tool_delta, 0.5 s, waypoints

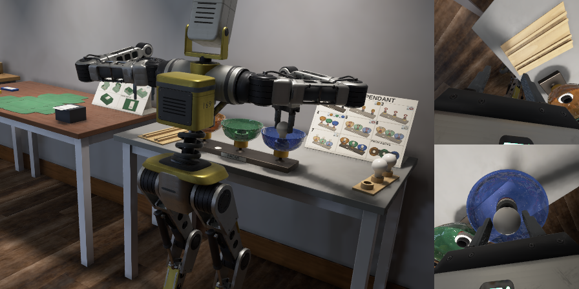R 282 437 1621, 0 100 0, 53 0 -85, 64. L -310 402 1907, 0 100 0, 100 0 6, 66. Base. Camera 599, 1 30 95, 100 -5 0

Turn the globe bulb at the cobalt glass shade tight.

R500500500500500426486 L500500500 B500500500
